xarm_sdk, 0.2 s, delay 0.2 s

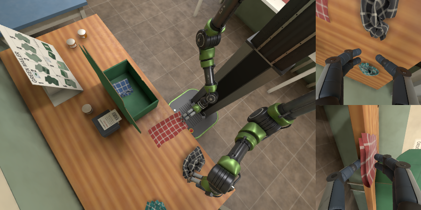R 348 -3 2, 98 0 -21, 21 0 98, 27, tips 0 -23 145, 12 22 146, -12 21 146. L 561 278 151, 26 -17 -95, -22 95 -23, 33, tips 0 26 146, 12 -24 147, -12 -25 147. Base. Camera 705 8 934, -28 -19 -94, -79 60 12
right.set_servo_cartesian([347.7, -2.8, 2.2, 102.2, 0.2, 90.0])
right.set_gripper_position(182)
right.move_thumb(0.0, -22.5, 145.3)
right.move_index(11.5, 21.8, 146.3)
right.move_middle(-11.5, 21.3, 146.4)
left.set_servo_cartesian([561.5, 277.8, 150.8, -166.3, 11.8, -164.0])
left.set_gripper_position(224)
left.move_thumb(0.0, 25.8, 145.9)
left.move_index(11.5, -24.5, 147.0)
left.move_middle(-11.5, -24.5, 146.9)
base.move(0.0, 0.0, 0.0)

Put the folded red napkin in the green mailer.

right.set_servo_cartesian([347.6, -2.8, 5.8, 102.2, 0.2, 90.0])
right.set_gripper_position(95)
right.move_thumb(0.0, -14.5, 145.3)
right.move_index(11.5, 15.6, 146.3)
right.move_middle(-11.5, 15.4, 146.4)
left.set_gripper_position(225)
left.move_thumb(0.0, 25.8, 145.8)
left.move_index(11.5, -24.6, 146.9)
left.move_middle(-11.5, -24.7, 146.8)
base.move(0.1, -0.1, 0.0)
